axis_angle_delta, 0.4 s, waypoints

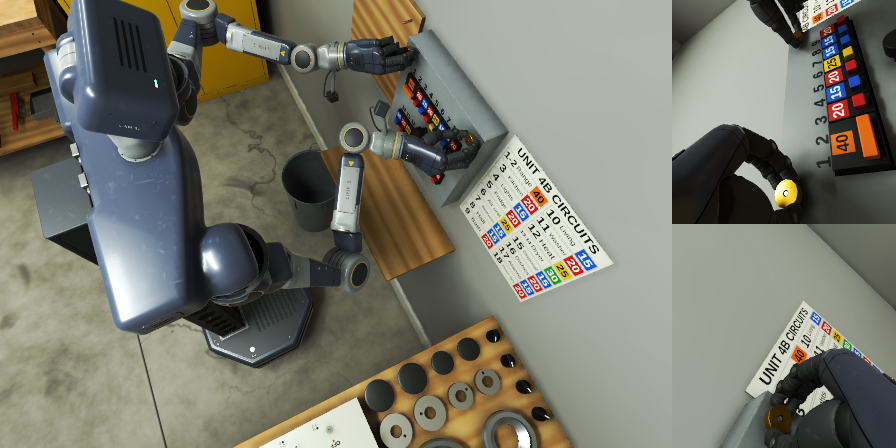R 618 -150 1333, 100 -3 1, -3 -100 7, 18, tips 15 32 124, 24 64 125, 6 66 125, -10 43 56, -22 42 51. L 627 120 1330, 100 -2 0, 2 90 -43, 18, tips 15 -33 123, 24 -65 125, 6 -67 126, -10 -43 56, -22 -42 51. Base. Camera 141 -443 1989, 20 34 -92, 90 -44 3

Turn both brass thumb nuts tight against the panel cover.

right position: -0.1 0.3 0.2; rotation: 1.00 0.00 0.03 15.8; gripper: 0.3; thumb: 0.3 2.4 -1.0; index: -0.3 -1.2 -0.4; middle: -0.1 -1.4 -0.5; ring: 0.0 0.0 0.0; little: 0.0 0.0 0.0
left position: 0.0 0.2 0.1; rotation: 1.00 0.03 -0.01 7.3; gripper: 0.3; thumb: 0.1 -2.3 -0.9; index: -0.2 1.4 -0.5; middle: -0.1 1.4 -0.5; ring: 0.0 0.0 0.0; little: 0.1 0.1 0.0
base: 0.0 0.0 0.0
